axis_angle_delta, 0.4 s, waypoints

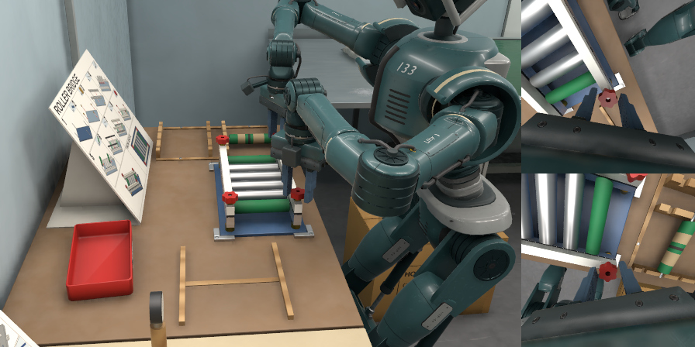R 345 -146 90, 0 0 -100, 44 -90 0, 39. L 347 144 91, 0 0 -100, -76 65 0, 39. Base. Camera 557 1135 647, -12 -88 -45, -99 12 3

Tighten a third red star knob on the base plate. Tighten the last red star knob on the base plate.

right position: 0.0 0.0 0.0; rotation: 0.03 0.01 -1.00 7.3; gripper: 2.8
left position: 0.0 0.0 0.0; rotation: -0.05 0.01 -1.00 6.9; gripper: 2.7
base: 0.0 0.0 0.0
